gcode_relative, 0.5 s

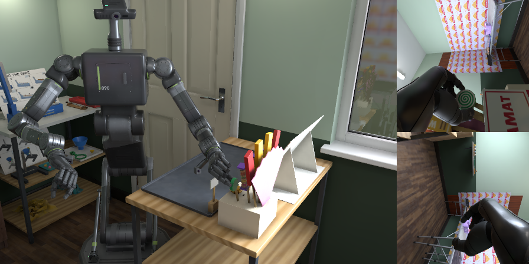R 601 -119 133, 72 -19 -67, 38 91 15, 22, tips 15 21 125, 15 73 126, 6 43 74, -10 40 66, -21 39 60. L 620 473 180, 66 63 -41, -75 54 -39, 26, tips 15 -17 124, 15 -72 126, 6 -44 68, -10 -41 61, -21 -40 55. Base. Camera 1742 286 789, -94 6 -35, 6 100 2

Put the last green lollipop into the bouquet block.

T1 G91 G1 X0.0 Y0.0 Z0.0 A0.0 B0.0 C0.0 S21.6
T2 G91 G1 X-3.1 Y2.1 Z-9.2 A0.0 B0.0 C0.0 S26.7
T2 M100 (thumb) 0.4 7.0 0.8
T2 M100 (index) -1.3 -7.7 1.0
